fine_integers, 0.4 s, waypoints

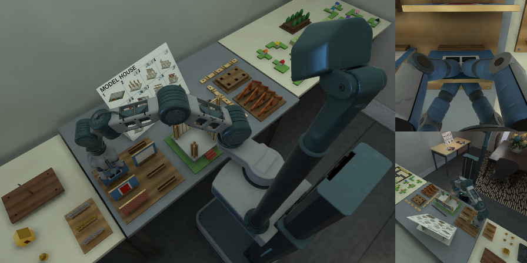R 457 461 913, 0 0 -100, 70 71 0, 8, tips 0 -15 156, 15 0 156, 0 13 157, -13 0 156. Base. Camera -103 470 1819, 44 -36 -82, -64 -77 0
45650,46070,91347,11915,29062,-46,828,0,-1453,15645,1500,0,15631,0,1274,15681,-1306,0,15619,0,0,0

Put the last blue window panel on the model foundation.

45011,45301,99347,11907,29063,-37,0,0,-390,15092,-75,0,14786,0,-425,14717,183,0,14728,109,0,-1
